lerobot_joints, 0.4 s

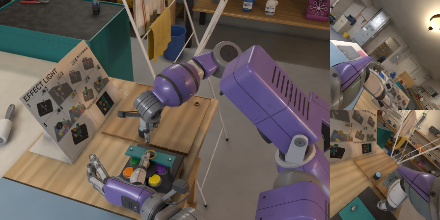R joints 153 14 -116 85 97 -101 134, 562 -97 139, -1 5 -100, 28 -96 -5, 46, tips 15 16 124, 23 77 126, 6 77 126, -10 41 65. L joints 80 48 19 126 72 -81 97, 482 253 404, 47 -88 -8, -88 -47 -4, 96, tips 15 12 123, 21 -106 124, 4 -106 125, -13 -107 122. Torso joints 327. Base. Camera 210 722 986, 26 -72 -64, -94 -33 -1
{"right_j1.pos": 153.5, "right_j2.pos": 14.4, "right_j3.pos": -115.8, "right_j4.pos": 84.6, "right_j5.pos": 96.7, "right_j6.pos": -101.4, "right_j7.pos": 133.8, "right_grip.pos": 48, "right_thumb_x.pos": 14.8, "right_thumb_y.pos": 16.4, "right_thumb_z.pos": 124.4, "right_index_x.pos": 23.3, "right_index_y.pos": 76.9, "right_index_z.pos": 125.6, "right_middle_x.pos": 6.1, "right_middle_y.pos": 77.5, "right_middle_z.pos": 125.6, "right_ring_x.pos": -9.6, "right_ring_y.pos": 40.5, "right_ring_z.pos": 65.4, "left_j1.pos": 79.8, "left_j2.pos": 47.6, "left_j3.pos": 18.9, "left_j4.pos": 126.0, "left_j5.pos": 72.1, "left_j6.pos": -81.1, "left_j7.pos": 96.9, "left_grip.pos": 100, "left_thumb_x.pos": 15.0, "left_thumb_y.pos": 12.0, "left_thumb_z.pos": 123.1, "left_index_x.pos": 21.1, "left_index_y.pos": -105.6, "left_index_z.pos": 124.2, "left_middle_x.pos": 4.0, "left_middle_y.pos": -106.2, "left_middle_z.pos": 125.3, "left_ring_x.pos": -12.6, "left_ring_y.pos": -106.9, "left_ring_z.pos": 121.5, "t1.pos": 326.5, "forward.pos": 0.0, "left.pos": 0.0, "turn_left.pos": 0.0}

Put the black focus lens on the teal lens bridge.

{"right_j1.pos": 152.1, "right_j2.pos": 23.8, "right_j3.pos": -118.3, "right_j4.pos": 90.1, "right_j5.pos": 84.6, "right_j6.pos": -91.3, "right_j7.pos": 117.8, "right_grip.pos": 50, "right_thumb_x.pos": 14.5, "right_thumb_y.pos": 14.8, "right_thumb_z.pos": 124.4, "right_index_x.pos": 23.2, "right_index_y.pos": 78.0, "right_index_z.pos": 125.5, "right_middle_x.pos": 6.0, "right_middle_y.pos": 78.6, "right_middle_z.pos": 125.5, "right_ring_x.pos": -9.5, "right_ring_y.pos": 40.6, "right_ring_z.pos": 65.9, "left_j1.pos": 79.7, "left_j2.pos": 47.6, "left_j3.pos": 18.9, "left_j4.pos": 126.0, "left_j5.pos": 72.1, "left_j6.pos": -81.1, "left_j7.pos": 96.9, "left_grip.pos": 100, "left_thumb_x.pos": 15.0, "left_thumb_y.pos": 12.0, "left_thumb_z.pos": 123.1, "left_index_x.pos": 21.1, "left_index_y.pos": -105.6, "left_index_z.pos": 124.2, "left_middle_x.pos": 4.0, "left_middle_y.pos": -106.2, "left_middle_z.pos": 125.3, "left_ring_x.pos": -12.6, "left_ring_y.pos": -106.9, "left_ring_z.pos": 121.5, "t1.pos": 326.6, "forward.pos": 0.0, "left.pos": 0.1, "turn_left.pos": 0.0}
